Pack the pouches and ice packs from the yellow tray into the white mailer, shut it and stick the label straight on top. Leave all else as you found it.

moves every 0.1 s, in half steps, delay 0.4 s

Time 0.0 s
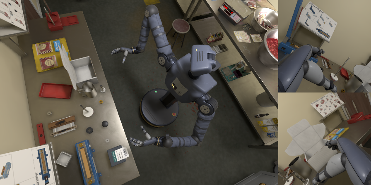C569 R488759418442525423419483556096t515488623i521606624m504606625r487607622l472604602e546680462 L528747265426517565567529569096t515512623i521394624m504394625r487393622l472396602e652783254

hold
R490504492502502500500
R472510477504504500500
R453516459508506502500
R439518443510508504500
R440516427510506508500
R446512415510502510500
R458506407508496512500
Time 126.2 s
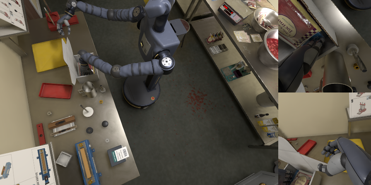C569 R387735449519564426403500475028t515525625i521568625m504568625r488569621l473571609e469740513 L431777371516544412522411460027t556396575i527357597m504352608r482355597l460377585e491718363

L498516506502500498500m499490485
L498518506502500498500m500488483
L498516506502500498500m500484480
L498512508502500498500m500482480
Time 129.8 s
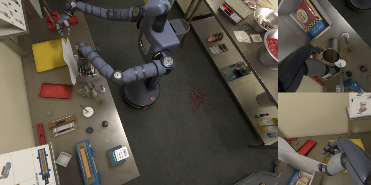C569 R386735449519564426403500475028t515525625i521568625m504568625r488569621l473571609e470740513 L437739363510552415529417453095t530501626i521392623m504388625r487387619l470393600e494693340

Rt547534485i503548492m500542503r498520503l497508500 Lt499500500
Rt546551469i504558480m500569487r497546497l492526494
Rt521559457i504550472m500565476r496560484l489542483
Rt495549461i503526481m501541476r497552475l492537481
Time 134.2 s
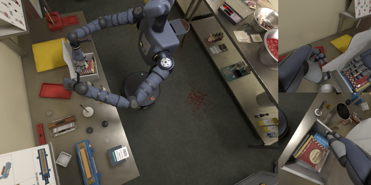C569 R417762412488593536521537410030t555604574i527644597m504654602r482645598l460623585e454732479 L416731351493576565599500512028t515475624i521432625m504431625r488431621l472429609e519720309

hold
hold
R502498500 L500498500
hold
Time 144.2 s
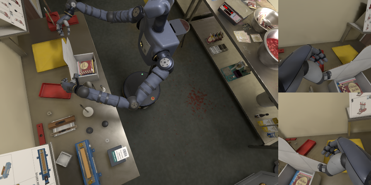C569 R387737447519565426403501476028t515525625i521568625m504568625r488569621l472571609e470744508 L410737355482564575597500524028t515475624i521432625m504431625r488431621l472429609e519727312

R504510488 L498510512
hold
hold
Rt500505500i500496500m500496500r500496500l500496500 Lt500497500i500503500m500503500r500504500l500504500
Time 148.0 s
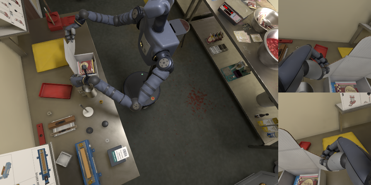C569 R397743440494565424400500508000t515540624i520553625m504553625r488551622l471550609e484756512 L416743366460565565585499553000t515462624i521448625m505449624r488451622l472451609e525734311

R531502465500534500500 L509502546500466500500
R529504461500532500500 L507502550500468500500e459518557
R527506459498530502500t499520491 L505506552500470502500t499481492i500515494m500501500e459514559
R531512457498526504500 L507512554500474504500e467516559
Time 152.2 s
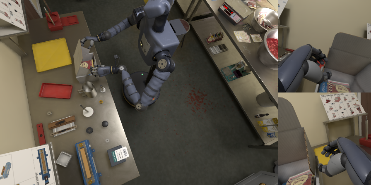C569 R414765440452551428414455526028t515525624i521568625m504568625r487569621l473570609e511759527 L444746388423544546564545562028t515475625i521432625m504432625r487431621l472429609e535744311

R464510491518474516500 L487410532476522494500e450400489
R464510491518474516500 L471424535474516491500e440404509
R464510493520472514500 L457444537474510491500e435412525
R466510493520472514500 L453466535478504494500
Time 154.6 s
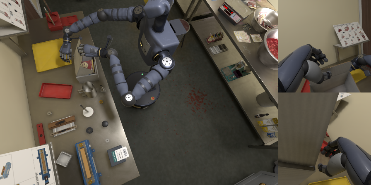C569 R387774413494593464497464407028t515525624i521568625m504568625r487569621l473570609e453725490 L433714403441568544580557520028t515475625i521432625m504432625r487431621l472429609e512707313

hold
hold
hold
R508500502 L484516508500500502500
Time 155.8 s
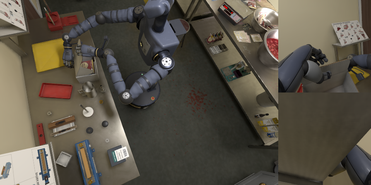C569 R393781408495596474508475404028t514525624i521568625m504568625r487569621l473570609e452725488 L425722409441567544580557520028t515475625i521432625m504432625r487431621l472429609e507713319

Rt502500500 Lt500495500i500504500m500503500r500504500l500504500
Lt500494500i500505500m500504500r500505500l500505500
Li500505500m499504500l500505500
Rt502501500 Lt500495500i500505500m499504500r500505500l500505500
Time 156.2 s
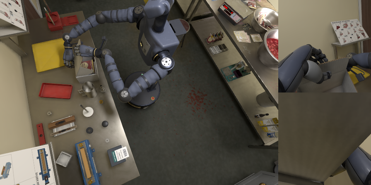C569 R393781408495596474509475404028t514525624i521568625m504568625r487569621l473570609e452725488 L423724410441567544580557520028t515475625i521432625m504432625r487431621l472429609e506714321

Lt500495500i500505500m500504500r500505500l500505500
Lt500495500i500505500m500504500r500505500l500506500
Rt502501501 Lt500495500i500505500m500504500r500505500l500506500
Lt499495500i500505500m500504500r500505500l500506500
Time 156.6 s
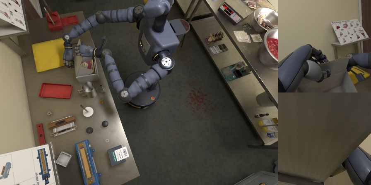C569 R393781408495596474509474404028t515525624i521568625m504568625r487569621l473570609e452725488 L423724410441567544580557520018t515469625i521437625m504436625r487436621l472434609e506714321

Lt499495500i500505500m500504500r500505500l501506500
Lt500494500i500506500m500505501r500505500l501505500
Lt500499499i500501499m500505500r500504500
Rt501501499 Lt500500499i500501499m500505500
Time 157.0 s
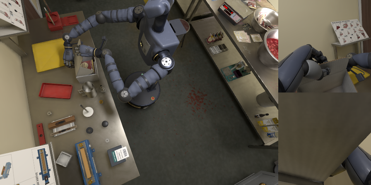C569 R393781408495596474509474404028t515525625i521568625m504568625r487569621l473570609e452725488 L423724410441567544580557520007t516464625i521443626m504441625r487443621l472441609e506714321

Lt501491497i499507498m500501499r500505500l500504500
Lt502479493i499512496m500502498
Rt501500500 Lt503470487i498517493m501505496r501504498
Lt503469486i498517493r502506497l501502499
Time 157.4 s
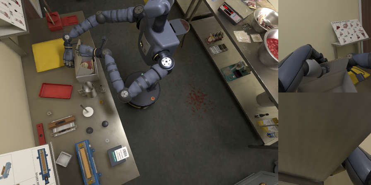C569 R393781408495596474509474404028t515525625i521568625m504568625r487569621l473570609e452725488 L423724410440567544579557520001t515462625i521446626m504446626r487448622l473447609e506714321

Rt501499500 Li499517493l501503499
Lr501505498
Li503518492
hold
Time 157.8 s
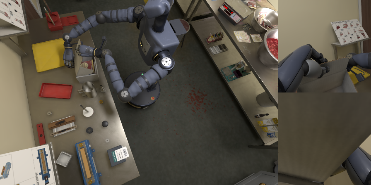C569 R393781408495596474509474404027t515526624i521568625m504568625r487569621l473570609e452725488 L423724410441567544580557520000t515460625i518447626m504447624r487449622l472449610e506714321

hold
L506502502500498506500i500517493m500505498
L512506502498498514500
L518512504496500520500
R502498500 L522516508493500526500e512540500
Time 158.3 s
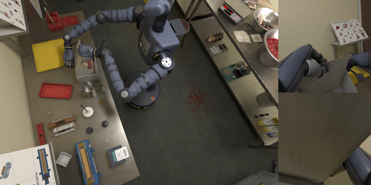C569 R393781407495596474509475404028t515526624i521568625m504568625r487569621l473570609e452725488 L423724410441567544580557520000t515460625i520448626m505448624r487449622l472450610e506714321

L526522511493500530500t500470486i496516493m500504498r501505497
Rt500499501 L528526511493498532500
L526532509491498532500
R500500500 L524538506491498534500i499518492l501502499e524558508
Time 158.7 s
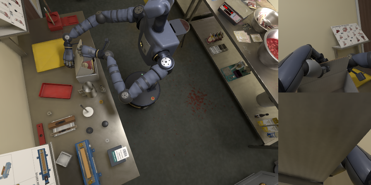C569 R393781407495596474509475404028t515525624i521568625m504568625r487569621l473570609e452725488 L426726410432560542571568518000t517460625i524447626m504448624r487450622l473450610e508720320

L516542504491500534500
Rt501501500 L506544504491500534500
L498542504491498532500t496471486i492517493m500503498r501504498l499502499
Rt503501499 L490544504491498532500e510534520
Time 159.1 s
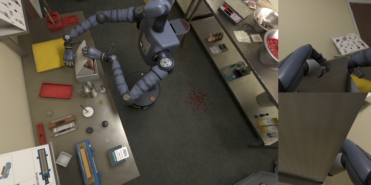C569 R393780408495596474509474404029t514524625i521568625m504568625r487569621l473570609e452725488 L432730412419544539552584513000t516459625i522446627m504447625r487450622l473450610e513732321

Rt505501499 L482546500491498532500t499471486m500505497r501503499e502524522
L476550498491498530500i495520492l500503499
Rt507499500 L470554495491498530500
Rt508499501 L470554495491500530500
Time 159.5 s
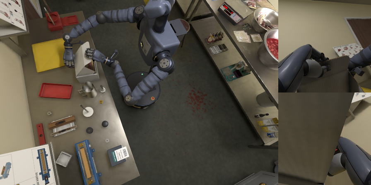C569 R393780408495596474509474404028t511525624i521568625m504568625r487569621l473570609e452725487 L434735412410524537529595508000t519457624i525445627m504446625r487449622l473449610e517740323

Rt508499501 L472548495495502526500
L474544493498502520500
Rt508499501 L472542493498502514500
L474540495500502508500t502476490i503514494m501507497r501507497l501505499
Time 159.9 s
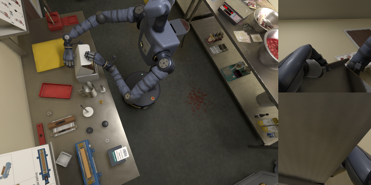C569 R393780407495596474510474404027t513527624i521568625m504568625r487569621l473570609e452725487 L431741412406503535503600500000t516461625i517448626m503445625r487444623l472445611e516744329

L482538496502502500500t501492498i501505499m500503499r500503499l501502499
Rt509500500 L492538496t501501500i499500500m500501500r500501500l500501500
L494534496t501502500i497499500m500500499r500501499l499498500
L492530496t502501499i499498499m500500498r501501499l499498500
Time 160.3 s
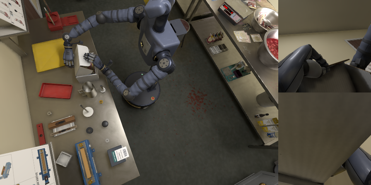C569 R393780408495596474510474404028t513525624i521568625m504568625r487569621l473570609e452725487 L429745411407487535484599496000t515460625i518447626m503443625r486441624l471443611e513745335

L492522498504502488500t502499499i498493501m500500498r501501499l502502498
L496520500504502484500t502506498i500486498m500492498r501499497l500492497
Rt504500500 L496518500506502480500t502511498i500478496m501490498r501495497l501489497
R502500500t503500500 L498516500506502478500t502512497i503485498m501487498r502496497l501490497
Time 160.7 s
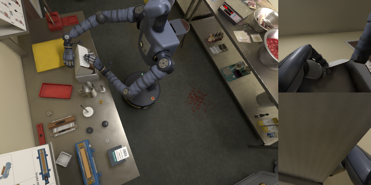C569 R393780408495596474509474404028t517525624i521568625m504568625r487569621l473570609e452725487 L428750411407487535485599496012t513468626i517445627m503437627r486433625l471436612e513747336

R496482498t502500500 L502512500509500472500t500506499i503494499m501495500r502500497l501493498
R492458494502502496500 L508510502509500468500t500501501i503501502m500502501r501506496l500499500
R498434492504502490500t500501500 L510508502511500464500t499498501r500510496l499501501
R508424494506500486500t496501500 L510506500511500462500l499502501e517498474
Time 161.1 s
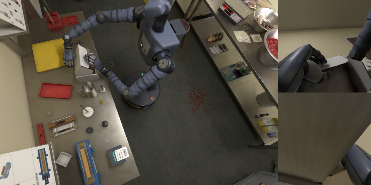C569 R393780408495596474509474404028t518525624i521568625m504568625r487569621l473570609e452725487 L428753411407496535495600499036t516478624i517427624m504427624r487421623l473426609e515748335

R520420498508500484500 L508504500511500460500i501501500r499508498e512494476
R528420503508500484500t496500500 L506500502511500460500r499508499l500501500
R536422505504500488500 L508498502511502462500r499507500
R542426507502500492500 L508496502511502464500r499506501
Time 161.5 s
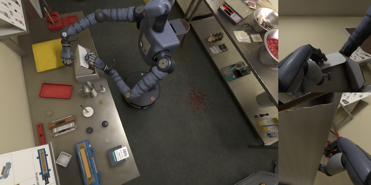C569 R393768407501597476507476403028t519525625i521568625m504568625r487569621l473570609e450718487 L431755411408516535519598505035t515478624i520428626m504428625r489424620l472425609e519749330

R542440511 L508494502509500468500
R540456511 L506496504509500472500r500502501
R534472509502500500500 L504498502504500482500
R526482507 Lr500500501
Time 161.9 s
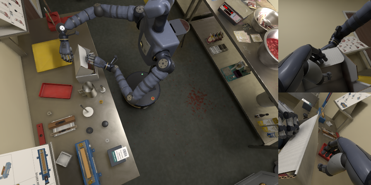C569 R401751407510598480505480402028t515526624i521568625m504568625r487569621l473570609e450710493 L433755412416538538545588512034t515478624i521429626m504429625r488431619l472426609e521747326

R516492504 Lr500498501
L498502500r500497502
Lr500496502
Rt502499500 Lr500495502
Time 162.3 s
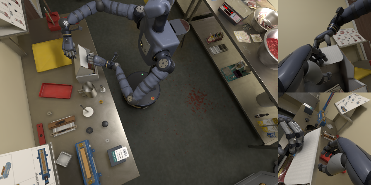C569 R409744409510598481505481402028t515526624i521568625m504568625r487569621l473570609e451706501 L435755412421548539557581514034t515478624i521429626m504429625r488433620l472426609e521746324

hold
Rt502499500 Lr499495501
R506504502500500502500t503499500 L500502500r499495501
R518510504502500504500 L502506500502502500500e500498498
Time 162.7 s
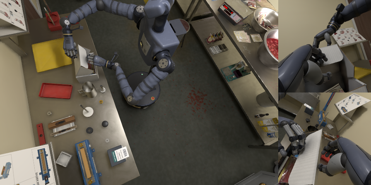C569 R409744409510598481505481402028t514525624i521568625m504568625r487569621l473570609e452706501 L434755412421548539557581514034t515478624i521429626m504429625r488431622l472426609e521746324

R530518509504502508500 L510516502r499495500e504502498
R540526509506502512500t504499501 L522530504500502498500e512510500
R544532511508500514500 L526544507500502496500e518518502
R544538511508500514500 L524550506502500494500e518522504
R540542509508502514500t505498500 L522552504502500494500r500497501e516522506
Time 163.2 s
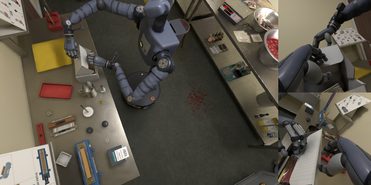C569 R412745410506598482505482402027t513526624i521568625m504568625r487569621l473570609e453706504 L435757413422548540557581515034t515478624i521429626m504429625r487429622l472426609e521746324

R536546509508502514500t505497500 L520552504502500494500
R532548509506500512500 L526542505500500494500
R528548507504500506500t506496501 L538524507500502496500
R524548506 L546504503502502494500
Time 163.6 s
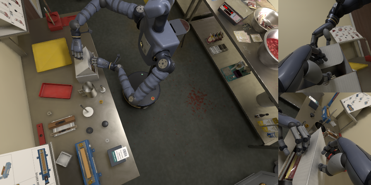C569 R420753412495599488506488401026t513527624i521568625m504568625r487569621l473570609e456706511 L441767414424550541560579515034t515478624i521429626m504429625r487428621l472426609e525750325

R518546506t505496501 L548488495502500490500e518494476
R512542504t503497501 L540476483502500486500r500501500
R508542502 L525472475504500484500r500503500
R506540502t501498501 L513476474504500486500
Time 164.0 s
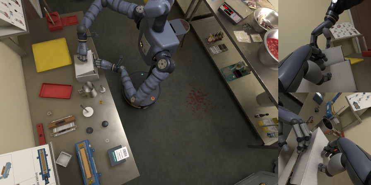C569 R425762413490599491507492401028t517525624i521568625m504568625r487569621l473570609e457708514 L449772415426553542563576516034t515478624i521429626m504429625r487426622l472426609e530754325

R502532502t500499500 L506486484502500490500
R500520500t499499500 L502494494
Rt499500500
Rt499500500
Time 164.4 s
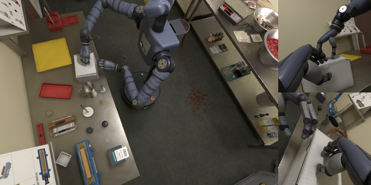C569 R427770414490599491507492401030t518524625i521568625m504568625r487569621l473570609e458711514 L455768410432559543570569518034t515478624i521429626m504429625r487428622l472426609e532750318

Rt499500500
hold
Rt498501500
hold
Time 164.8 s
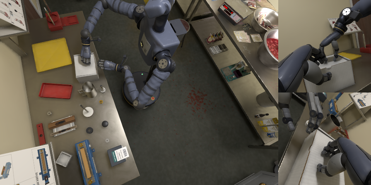C569 R428771414490599491506492401029t517524625i521568625m504568625r487569621l473570609e458712514 L456767409433560543572567518034t515478624i521429626m504429625r487428622l472426609e532749317

Rt498501500
Rt498502500
Rt497502500 L494502498
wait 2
Rt497502500
hold
R494510502t497503500 L496500496500502500500t500497500i500503499m500503500r500503499l500503500
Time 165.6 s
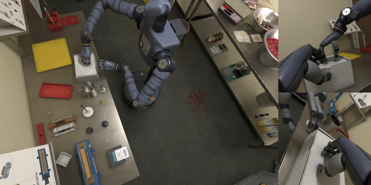C569 R428771414490599492506492401029t516524624i521568625m504568625r487569621l473570609e458712514 L455767409433560543572567518034t515478624i521429626m504429625r487428622l472426609e532749317

R486494508500502498500 L494498476498506498500t501494499i500505499m500502499
R472476517504506494500 L493494450496510498500t500498500i500502500m500502500e519456452
R451462533508510486500t499500500 L494490422494514498500t500494499i500503500m500502500r500501500e535436433
R441460547512514482500t501499500 L496490404494518498500t501486497i500507498m500504499e552430427
R445470547512514484500t502498500 L498488396494518496500t500499500i500502500m500501500e563432431
R453480539510510488500 L500488394494516496500t500505502i500497501e569438443
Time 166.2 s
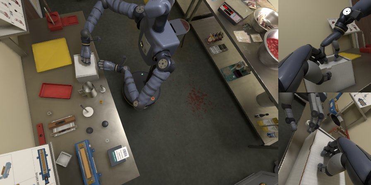C569 R426770416491599493505493400026t514527624i521568625m504568625r487569621l473570609e458710514 L454767406434561544573567515028t515474624i521432625m504431625r487431621l472428609e534745312

R463488529508508490500 L504488394494514498500t499509502m500498501e575450456
R474492521508506492500 L508488394494512500500
R488496512 L514488398494510500500i500499500
L516490404494506500500
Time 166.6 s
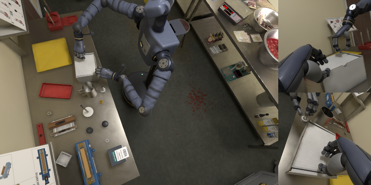C569 R416764425502600501496501400027t514526624i521568625m504568625r487569621l473570609e457707513 L453764386441565549575566503018t516468623i521436625m504433625r487431621l472429609e546730298

R500500500 L516494422494502500500
L515496442
L513498454498500500500
L513498452496498500500
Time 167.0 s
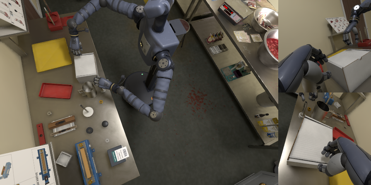C569 R411762429507600505492505400028t515525624i521568625m504568625r487569621l473570609e456706512 L455762364446567550575566493028t515474624i521432626m504432625r487431621l472429609e564727293

L521494438496494502500
L534492421496490502500
L546494411496486502500
L552492411494480504500e580502522
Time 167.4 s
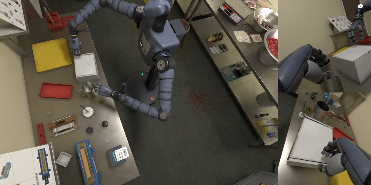C569 R411762429507600505492505400028t515525624i521568625m504568625r487569621l473570609e456706512 L458761351446569549575565491028t515474624i521432626m504432625r487431621l472429609e576735296

L556496413494476506500e581504530
L558500415494476506500e577508536
L558502415494476504500e571512541
L558504415494478504500e563514543
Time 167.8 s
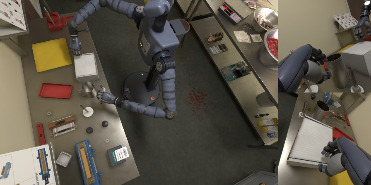C569 R411762429507600505492505400028t515525624i521568625m504568625r487569621l473570609e456706512 L465760334442570542575566495028t515474624i521432626m504432625r487431621l472429609e591737300

L558506413494478504500e555516545
L558508413494480502500e545520545
L558510415494480500500
L558512415494480502500
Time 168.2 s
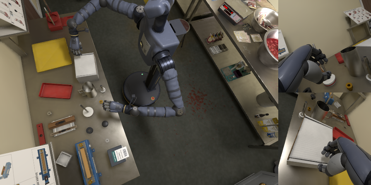C569 R411762429507600505492505400028t515525624i521568625m504568625r487569621l473570609e456706512 L477760315433569527573568505028t515474624i521432626m504432625r487431621l472429609e607739308

L558512415494482502500
L558512415492482500500
L558514415492482500500
L558514415492484500500e501524526
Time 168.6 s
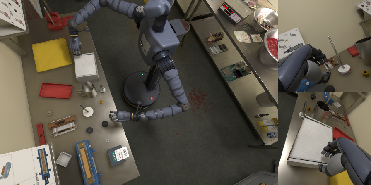C569 R411762429507600505492505400028t515525624i521568625m504568625r487569621l473570609e456706512 L489762296429569514571570512028t515474624i521432626m504432625r487431621l472429609e616743317

L556514415492484500500
L556516417492484500500
L558516417490482500500
L558516417490484500500
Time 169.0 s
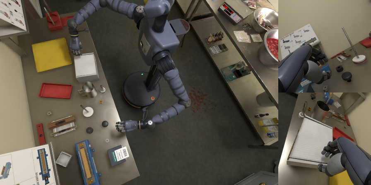C569 R411762429507600505492505400028t515525624i521568625m504568625r487569621l473570609e456706512 L502765277428569501568571518028t515474624i521432626m504432625r487431621l472429609e618747323

L556516419492484502500
L552516421492484502500
L543514433492486500500
L535510447494490500500
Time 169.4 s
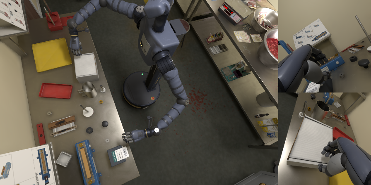C569 R411762429507600505492505400028t515525624i521568625m504568625r487569621l473570609e456706512 L514768258428568488566573521028t515474624i521432626m504432625r487431621l472429609e616751325

L523506466496494500500
hold
hold
L500500502
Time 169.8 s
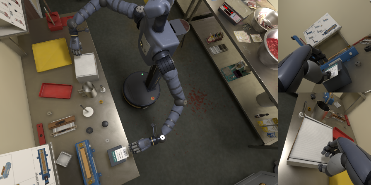C569 R411762429507600505492505400028t515525624i521568625m504568625r487569621l473570609e456706512 L524771242429567477563574523028t515474624i521432626m504432625r487431621l472429609e612753324

hold
hold
L504500500
hold
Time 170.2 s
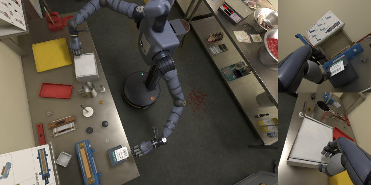C569 R411762429507600505492505400028t515525624i521568625m504568625r487569621l473570609e456706512 L525771239429566475562575523028t515474624i521432626m504432625r487431621l472429609e612753323

hold
hold
L500518500496500510500
L498536498492500520500
L494548494489500526500
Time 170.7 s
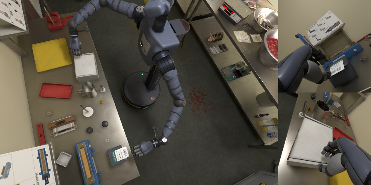C569 R411762429507600505492505400028t515525624i521568625m504568625r487569621l473570609e456706512 L526771239430566475562575523028t515474624i521432626m504432625r487431621l472429609e612753323

L488548492487500528500
L474542489487500526500
L462532485492500520500
L460520485496500512500
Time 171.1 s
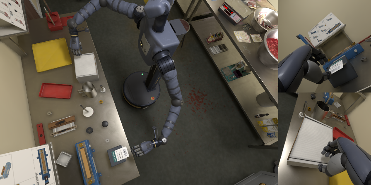C569 R411762429507600505492505400028t515525624i521568625m504568625r487569621l473570609e456706512 L526776239424558472555581520028t515474624i521432626m504432625r487431621l472429609e603760326

L466510489
L474504489
L480502492500498500500
L488500496
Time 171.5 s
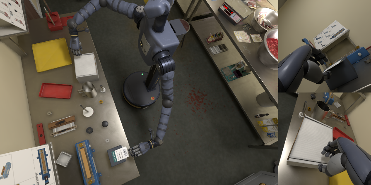C569 R411762429507600505492505400028t515525624i521568625m504568625r487569621l473570609e456706512 L519784236415542469540591514028t515474624i521432626m504432625r487431621l472429609e587764323

L496500498500500500500
hold
L500500500t500496500i500505500m500504500r500504500l500504500
Li500506500m500505500l500505500
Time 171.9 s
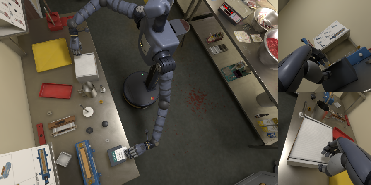C569 R411762429507600505492505400028t515525624i521568625m504568625r487569621l473570609e456706512 L514785234415541468539591514028t515474624i521432626m504432625r487431621l472429609e583764321

Lt500496500i500506500m500505500r500505500l500505500
Lt500496500i500506500m500505500r500505500l500505500
Li500506500m500505500r500505500l500505500
Lt500497500i500506500m500505500r500505500l500505500
